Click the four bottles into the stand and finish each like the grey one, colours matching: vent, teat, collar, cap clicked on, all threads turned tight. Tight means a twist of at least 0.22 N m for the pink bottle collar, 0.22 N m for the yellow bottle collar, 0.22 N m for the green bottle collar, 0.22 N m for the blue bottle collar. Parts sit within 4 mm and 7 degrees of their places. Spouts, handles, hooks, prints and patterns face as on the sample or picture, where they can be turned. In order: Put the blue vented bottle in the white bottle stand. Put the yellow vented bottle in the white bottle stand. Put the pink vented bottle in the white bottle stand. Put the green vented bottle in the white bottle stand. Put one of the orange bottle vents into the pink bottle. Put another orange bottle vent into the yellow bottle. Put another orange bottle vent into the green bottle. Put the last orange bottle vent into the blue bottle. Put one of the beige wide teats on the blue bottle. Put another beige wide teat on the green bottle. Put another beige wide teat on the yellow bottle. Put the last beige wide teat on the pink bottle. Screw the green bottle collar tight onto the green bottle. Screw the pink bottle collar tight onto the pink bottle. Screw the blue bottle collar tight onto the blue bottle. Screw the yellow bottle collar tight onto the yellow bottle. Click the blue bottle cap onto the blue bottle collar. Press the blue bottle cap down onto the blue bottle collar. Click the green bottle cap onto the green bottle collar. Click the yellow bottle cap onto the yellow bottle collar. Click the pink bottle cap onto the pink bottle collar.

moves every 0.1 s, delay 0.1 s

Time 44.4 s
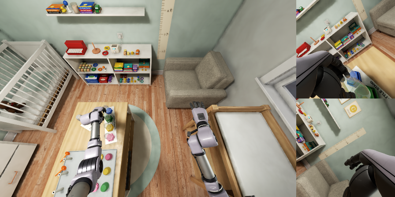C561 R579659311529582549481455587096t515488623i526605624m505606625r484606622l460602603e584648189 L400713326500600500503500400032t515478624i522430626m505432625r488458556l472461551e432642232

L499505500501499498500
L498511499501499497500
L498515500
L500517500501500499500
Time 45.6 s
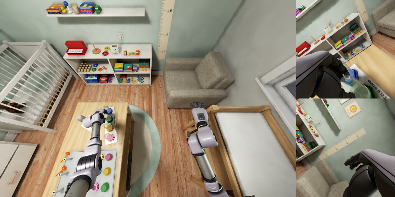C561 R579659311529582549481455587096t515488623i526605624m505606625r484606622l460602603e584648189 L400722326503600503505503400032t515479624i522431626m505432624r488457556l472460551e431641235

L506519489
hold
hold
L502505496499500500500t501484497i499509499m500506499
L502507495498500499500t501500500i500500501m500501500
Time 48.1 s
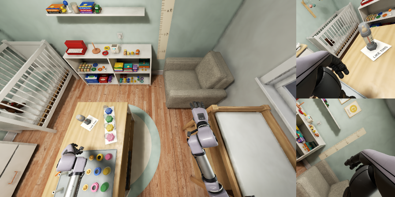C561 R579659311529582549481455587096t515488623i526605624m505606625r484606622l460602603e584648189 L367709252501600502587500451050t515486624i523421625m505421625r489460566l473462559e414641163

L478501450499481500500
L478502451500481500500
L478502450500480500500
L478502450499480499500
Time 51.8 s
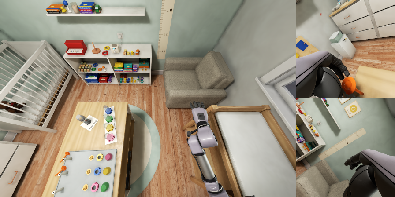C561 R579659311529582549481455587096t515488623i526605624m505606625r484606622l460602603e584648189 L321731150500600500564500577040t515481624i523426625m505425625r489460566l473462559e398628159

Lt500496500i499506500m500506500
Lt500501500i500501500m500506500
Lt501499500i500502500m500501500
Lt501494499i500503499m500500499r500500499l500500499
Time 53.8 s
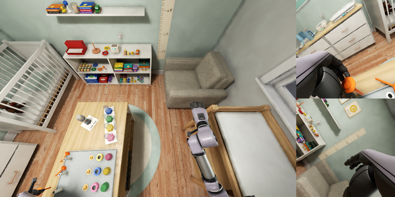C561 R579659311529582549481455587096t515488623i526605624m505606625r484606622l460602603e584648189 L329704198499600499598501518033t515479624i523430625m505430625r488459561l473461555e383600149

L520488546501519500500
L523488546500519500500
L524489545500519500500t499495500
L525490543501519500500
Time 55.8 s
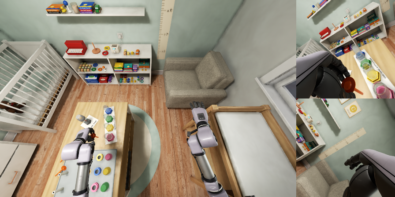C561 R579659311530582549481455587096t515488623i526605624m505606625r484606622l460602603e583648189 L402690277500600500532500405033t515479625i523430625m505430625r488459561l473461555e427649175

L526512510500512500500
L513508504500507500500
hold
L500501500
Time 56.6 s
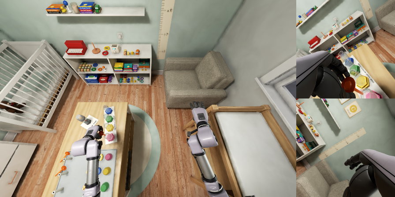C561 R579659311529582549481455587096t515488623i526605624m505606625r484606622l460602603e584648189 L411694281500600500518500402033t515479625i523430625m505430625r488459561l473461555e439653180

L500535499
L500537500
L501535499
L500528500
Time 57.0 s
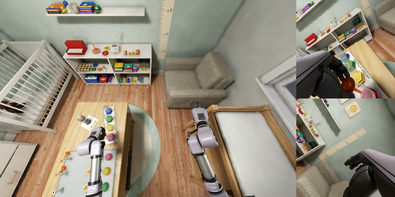C561 R579659311529582549481455587096t515488623i526605624m505606625r484606622l460602603e584648189 L411709281502600499517499402033t514478624i523430625m505430625r488459561l473461555e440653181

L500521500
L500515500
L500508500
Lt502495499m500502499
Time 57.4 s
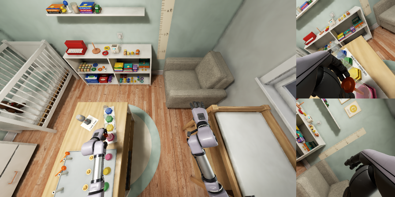C561 R579659311529582549481455587096t515488623i526605624m505606625r484606622l460602603e584648189 L411718281502600499517499402033t514478624i523430625m505430625r488459561l473461555e441654183

hold
hold
Lt500498500i500502500m500501500
Lt499500500i500501500m500500501
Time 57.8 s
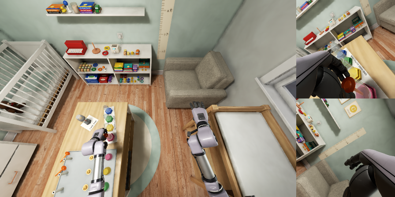C561 R579659311529582549481455587096t515488623i526605624m505606625r484606622l460602603e584648189 L411718281501600499518499402033t515479624i523430625m505430625r488459561l473461555e441654183

L500501500t499500500i500499500m500499500
Lt499501500m500499500
Lt500501500i500499500m500498500
Lt500501500i500498500m500498500
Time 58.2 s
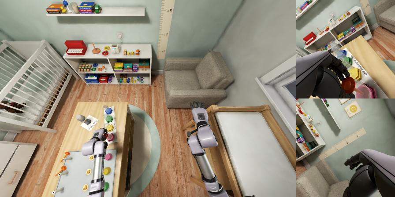C561 R579659311529582549481455587096t515488623i526605624m505606625r484606622l460602603e584648189 L411718281501600499518499402036t514480624i523429625m505429625r488459561l473461555e441654183

Lt500505500i501494500m500495500
Lt501506500i501491500m500493500r500501503l500501502
Li501494500r500501504l500501503
Lt501502500r500501504l500501503
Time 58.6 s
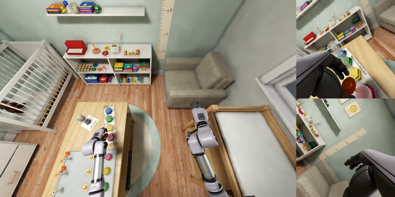C561 R579659311529582549481455587096t515488623i526605624m505606625r484606622l460602603e584648189 L411718281501600499518499402047t514485624i523422625m505423626r489459562l473462556e441654183

Ll500500502
Ll500500502
Lr500500501
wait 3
L500495499
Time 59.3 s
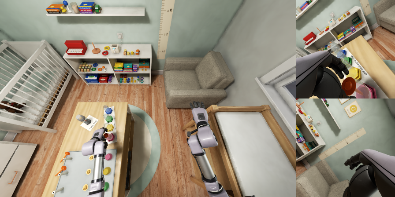C561 R579659311529582549481455587096t515488623i526605624m505606625r484606622l460602603e584648189 L411718281501600499518499402050t515486624i523421625m505421626r489460566l473462560e441654183

L499488496
L497484488
L494487477500501500500
L493491473
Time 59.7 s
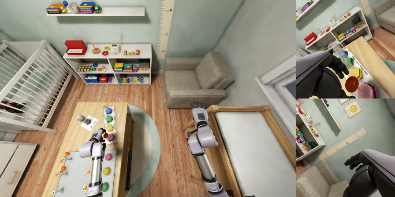C561 R579659311529582549481455587096t515488623i526605624m505606625r484606622l460602603e584648189 L410712276501600499517499401050t515486624i523421625m505421626r489460566l473462560e439652177

L494493477500501500500
L497495485500501500500
hold
hold
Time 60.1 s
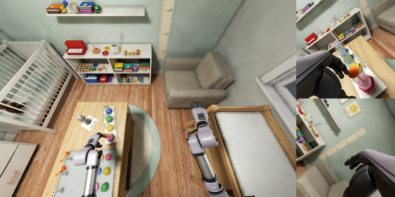C561 R579659311529582549481455587096t515488623i526605624m505606625r484606622l460602603e584648189 L408710269501600499516499401050t515486624i523421625m505421626r489460566l473462560e435650170

hold
L499500500
B500500501
B496503507
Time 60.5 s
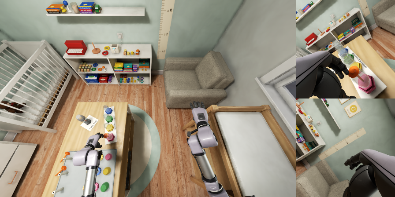C561 R579659311529582549481455587096t515488623i526605624m505606625r484606622l460602603e584648189 L408710269501600499516499401050t515486624i523421625m505421626r489460566l473462560e435650169

B490508520
B482515535
B476520548
B470524558
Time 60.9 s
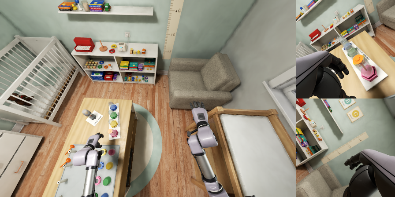C561 R574658311527582550477455586096t515488623i526605624m505606625r484606622l460602603e584647189 L405710261501600499520499402050t515486624i523421625m505421626r489460566l473462560e436649163

B466526566
B463528572
B461529574
B461530575
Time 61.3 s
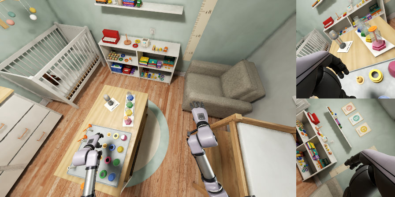C562 R567659309527582550476455586096t515488623i526605624m505606625r484606622l460602603e578648187 L398711258501600500521499402050t515486624i523421625m505421626r489460566l473462560e430650159

B464528569
B467525565
B472521554
B479517542
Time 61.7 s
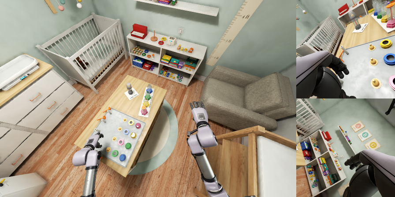C561 R574657315529582549479455587096t515488623i526605624m505606625r484606622l460602603e583645194 L404708270501600499518499402050t515486624i523421625m505421626r489460566l473462560e434647174

B486512529
B493506515
hold
hold
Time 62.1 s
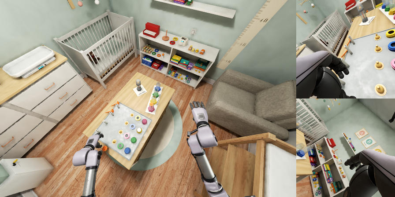C561 R577657314529582549481455587096t515488623i526605624m505606625r484606622l460602603e582646193 L406708272501600499516499401050t515486624i523421625m505421626r489460566l473462560e433648172

hold
hold
L500501499
L500507492
L501514484
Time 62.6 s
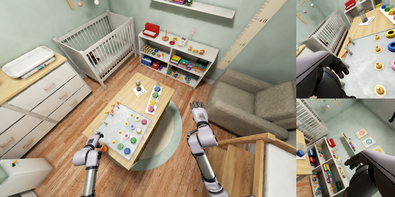C561 R577657315529582549481455587096t515488623i526605624m505606625r484606622l460602603e582646192 L406709272501600499516499401050t515486624i523421625m505421626r489460566l473462560e433648171

L501523476
L501527474501501501500
L501526477
L501520485
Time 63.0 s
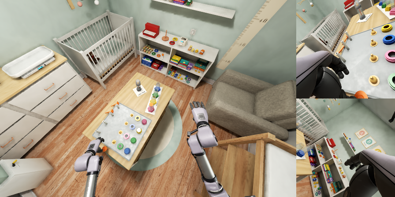C561 R577657314529582549481455587096t515488623i526605624m505606625r484606622l460602603e582646192 L406718262500600500515500401050t515486624i523421625m505421626r489460566l473462560e435646165

L501511493
L500504498
hold
hold
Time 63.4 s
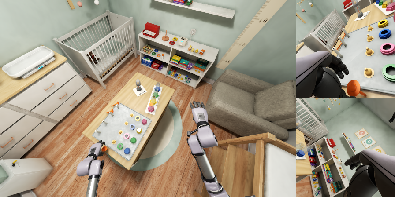C561 R577657315529582549481455587096t515488623i526605624m505606625r484606622l460602603e582646192 L407723259500600500515500401050t515486624i523421625m505421626r489460566l473462560e435646164

L500506500
L500513501
L501515501
L501513501
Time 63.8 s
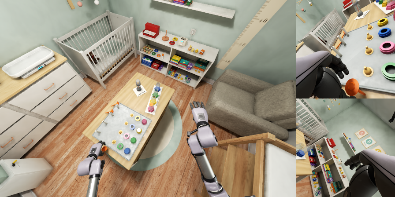C561 R577657314529582549481455587096t515488623i526605624m505606625r484606622l460602603e582646192 L406726260500600500515500401050t515486624i523421625m505421626r489460566l473462560e436647167

L501508500
L500503500500500501500
hold
hold
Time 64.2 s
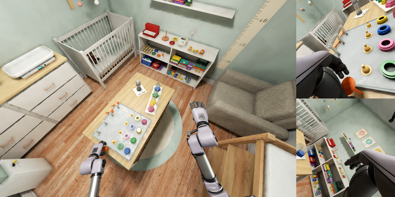C561 R577657315529582549481455587096t515488623i526605624m505606625r484606622l460602603e582646192 L407729260500600500515500401050t515486624i523421625m505421626r489460566l473462560e437647168

Lt500498500i500502500m500502500
L499500500t500495500i500505500m500505500
Lt500495500m500506500
Lt500495500i500505500m500506500
L500500500500500499500t500496500i500505500m500506500
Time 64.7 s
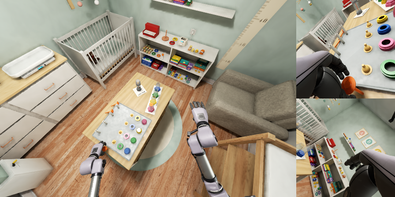C561 R577657315529582549481455587096t515488623i526605624m505606625r484606622l460602603e582646192 L406729260499600500515500401041t515482624i523425625m505426626r489460566l473462560e437647168

Lt500496500i500505500m500506500
Lt500499500i499505500m500506500
Lt500498499i500501499m500501499
Lt500494499i500501500m500501499r500500498l500500498
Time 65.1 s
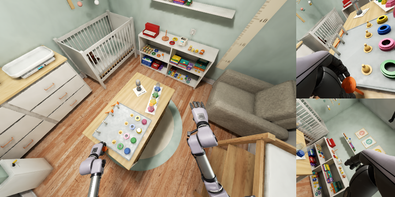C561 R577657315529582549481455587096t515488623i526605624m505606625r484606622l460602603e582646192 L406729260500600500515500401035t515481625i523430626m505432626r489460566l473462560e436647168

Lr500500497
Li500502500m500503500l500500497
Li500503499m500503499r500500497
L500498500
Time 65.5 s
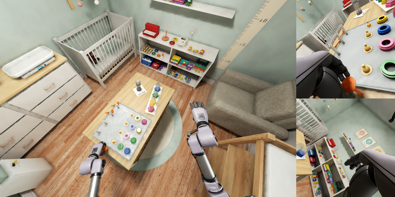C561 R577657315529582549481455587096t515488623i526605624m505606625r484606622l460602603e582646192 L406729260500600500515500401034t515479624i523429626m505430626r489460563l473462557e436647168

L500489500m500503499r500499498l500499498
L500478500
L500467500
L500459500
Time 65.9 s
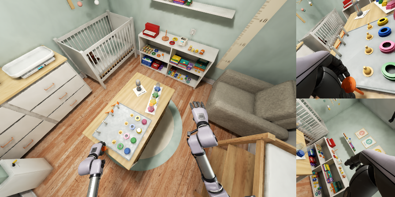C561 R577657315529582549481455587096t515488623i526605624m505606625r484606622l460602603e582646192 L406724260500600500515500401033t515479624i523430625m505431625r488459561l473461555e436646165

L500454500
L500454500
L500454500
L500457500499500500500
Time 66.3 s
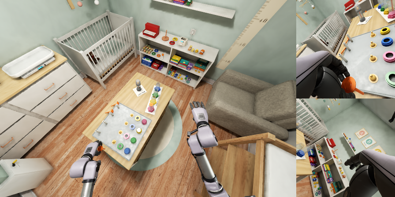C561 R577657315529582549481455587096t515488623i526605624m505606625r484606622l460602603e582646192 L407706260500600500515500401033t515479624i523430625m505431625r488459561l473461555e430642159

L500465500
L500474500
L500486500
hold
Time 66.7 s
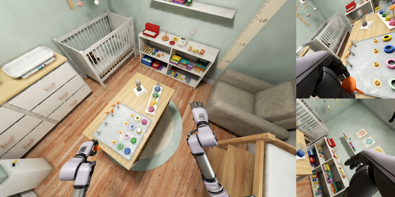C561 R577657314529582549481455587096t515488623i526605624m505606625r484606622l460602603e582646192 L406689259500600499515499401033t515479624i523430625m505431625r488459561l473461555e422638155

hold
hold
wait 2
B502500497
B507500490
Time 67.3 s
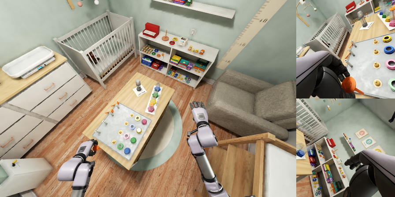C561 R577657314529582549481455587096t515488623i526605624m505606625r484606622l460602603e582646192 L407689260500600499515499401033t515479624i523430625m505431625r488459561l473461555e422638156

B514500480
B521500469
B528499457
B535499448
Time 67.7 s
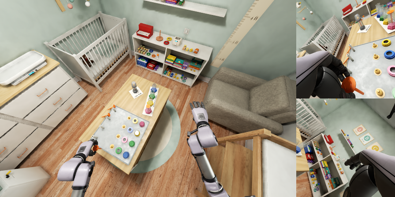C561 R580660312530582548482455588096t515488623i526605624m505606625r484606622l460602603e583649190 L409692261500600499514499401033t515479624i523430625m505431625r488459561l473461555e423641154

B541499440
B545498434
B548498428
B551497424
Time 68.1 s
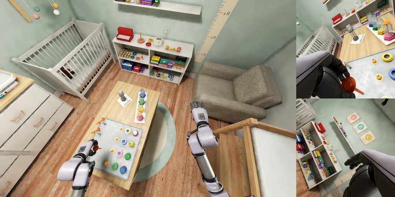C561 R583657313530582548483455588096t515488623i526605624m505606625r484606622l460602603e587646190 L412689262500600499513499401033t515479624i523430625m505431625r488459561l473461555e427638153

B553497421
B554497420
B553497421
B551497423
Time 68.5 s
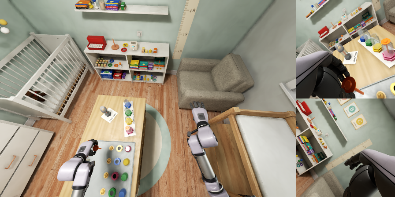C561 R585662311532582547486455588096t515488623i526605624m505606625r484606622l460602603e583651189 L412694267500600499509499400033t515479624i523430625m505431625r488459561l473461555e421643162

B550498424
B547498430
Lt501495499 B543498436
B538499444
